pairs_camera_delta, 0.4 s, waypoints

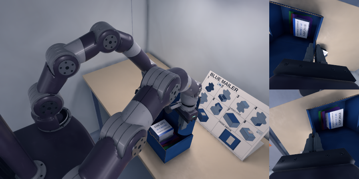R 219 166 897, 0 77 64, -47 -57 68, 6. L 98 53 1037, 16 69 71, -57 -53 64, 12. Base. Camera 951, -3 -75 -66

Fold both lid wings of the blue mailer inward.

R: position x=-3 y=+4 z=+1 rotation rx=+1.2 ry=+0.9 rz=-1.1 grip=-2 | L: position x=-4 y=+5 z=-1 rotation rx=+1.1 ry=+1.7 rz=-2.0 grip=-1 | base forward=+0 left=+0 turn_left=+0.0
